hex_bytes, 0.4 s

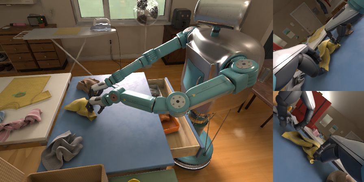R -281 633 697, -46 87 -20, -79 -50 -35, 0, tips 13 40 125, 21 45 124, 5 48 125. L -231 612 574, -25 97 5, 94 25 -21, 25, tips 15 -27 124, 21 -67 125, 4 -67 126. Base. Camera 785, 0 63 78, 100 -1 0

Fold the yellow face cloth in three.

85160E6B194E7F97F3FFF8008008008008008008008008007B7991686740826867B9F800800800800800800800800800800800800
